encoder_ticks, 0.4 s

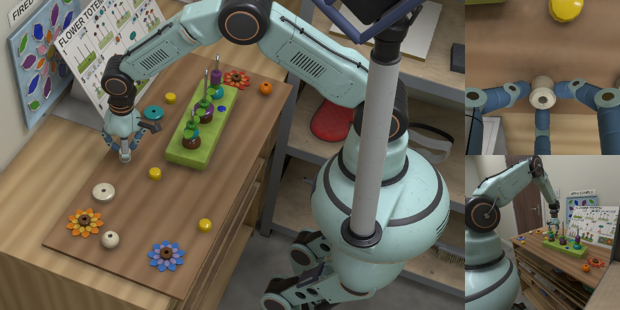R joints -20 46 82 -3 45 -46, 531 199 47, -1 0 -100, 37 93 0, 30, tips 0 -24 144, 20 11 144, -19 11 144. Torso joints 279. Base. Camera -184 1170 1378, 26 -62 -74, -88 -47 8
1824,2573,2983,2009,2560,1523,30,0,-24,144,20,11,144,-19,11,144,279,0,0,2048

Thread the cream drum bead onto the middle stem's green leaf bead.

1824,2576,2983,2009,2556,1523,47,0,-31,148,28,16,148,-28,17,148,279,0,0,2048
